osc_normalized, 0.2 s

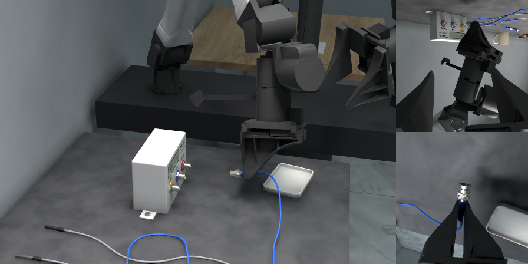R 394 -62 61, 31 10 -95, -95 12 -30, 8. L 248 73 158, 56 -75 -35, 77 63 -10, 75. Camera 1275 49 564, -88 -20 -44, -23 97 1

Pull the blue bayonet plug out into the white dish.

[-0.080, 0.069, -0.002, 0.117, 0.093, -0.265, 1.00, 0.000, 0.000, 0.000, 0.000, 0.000, 0.000, -1.00]
